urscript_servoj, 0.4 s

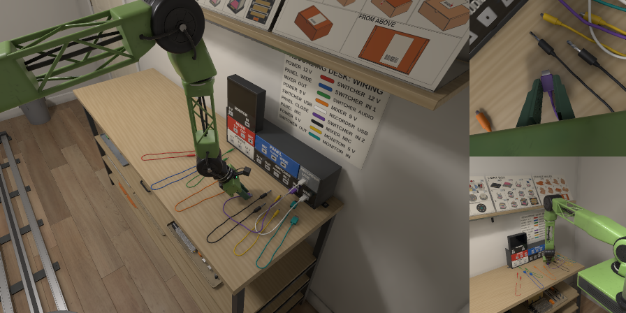R joints 1 75 101 26 -32 -3, 939 -67 826, 52 -24 -82, -41 -91 0, 20. Torso joints 971. Base. Camera 483 -692 1676, 41 65 -65, 85 -53 1
servoj([0.0126, 1.3160, 1.7656, 0.4504, -0.5565, -0.0497])
rq_move(206)
set_torso([0.971])
set_base([0.000, 0.000, 0.0000])

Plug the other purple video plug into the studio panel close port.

servoj([0.0155, 1.2980, 1.7725, 0.4161, -0.5456, -0.0537])
rq_move(255)
